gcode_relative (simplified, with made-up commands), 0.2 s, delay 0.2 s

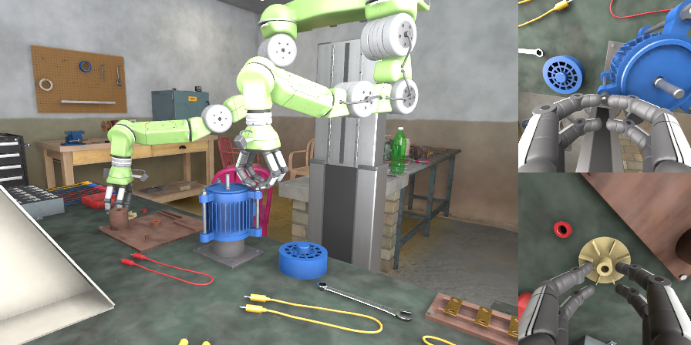R 565 -482 25, 10 -10 -99, 72 70 0, 31, tips 19 -24 147, 18 23 147, -18 24 147, -18 -24 147. L 474 64 174, -8 -1 -100, 13 -99 0, 7, tips 18 11 131, 18 -12 131, -18 -11 131, -18 10 131. Base. Camera 1076 573 356, -75 -64 -18, -65 76 1

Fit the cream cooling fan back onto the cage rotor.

T1 G91 G1 X0.0 Y0.0 Z0.0 A0.0 B0.0 C0.0 S31.5
T2 G91 G1 X-0.3 Y2.8 Z0.0 A0.0 B0.0 C-8.0 S4.0
T2 M100 (thumb) 0.0 -4.2 -1.3
T2 M100 (index) 0.0 4.2 -1.8
T2 M100 (middle) 0.0 0.1 -1.9
T2 M100 (ring) 0.0 -0.1 -1.9
